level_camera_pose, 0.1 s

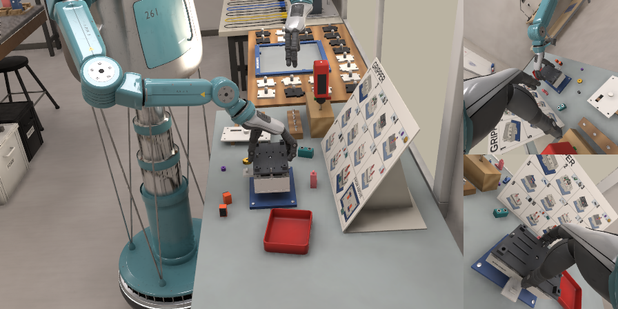R 41 697 1156, 1 100 0, 100 0 -2, 84, tips 15 -5 125, 23 94 126, 6 94 125. L 131 521 1405, 0 100 -1, 26 0 97, 96, tips 15 12 123, 21 -106 124, 4 -106 125. Base. Camera 1599, -4 51 86, 100 9 0
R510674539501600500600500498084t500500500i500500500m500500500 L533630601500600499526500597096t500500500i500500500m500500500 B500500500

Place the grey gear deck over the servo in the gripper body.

R510676539500600500600500497069t500510502i500496501m500493500
